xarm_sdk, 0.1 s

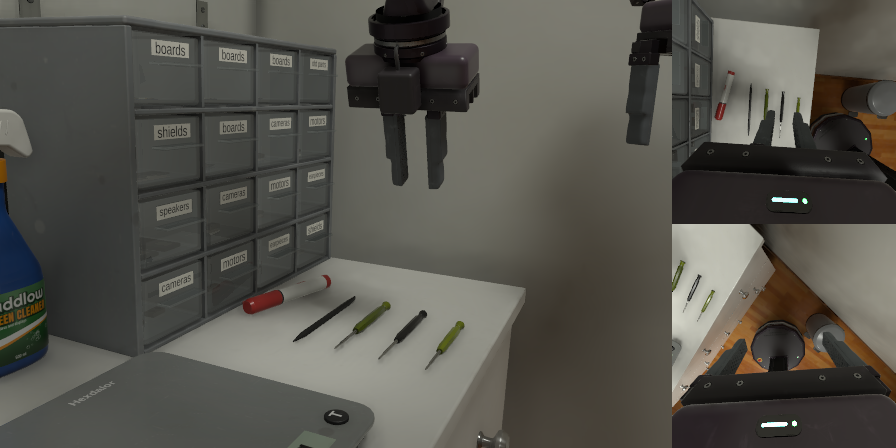R 505 -99 215, 0 0 -100, 0 -100 0, 110. L 580 155 169, 24 -24 -94, -71 -71 0, 26. Camera 39 433 247, 92 -33 -21, -33 -94 3
right.set_servo_cartesian([504.7, -99.1, 215.0, 179.9, 0.1, 0.0])
right.set_gripper_position(850)
left.set_servo_cartesian([580.2, 155.0, 168.8, 180.0, -19.9, -45.0])
left.set_gripper_position(198)

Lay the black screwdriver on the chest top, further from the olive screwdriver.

right.set_servo_cartesian([504.3, -98.9, 190.2, 179.9, 0.1, 0.0])
left.set_servo_cartesian([579.8, 155.0, 143.7, 180.0, -19.9, -45.0])
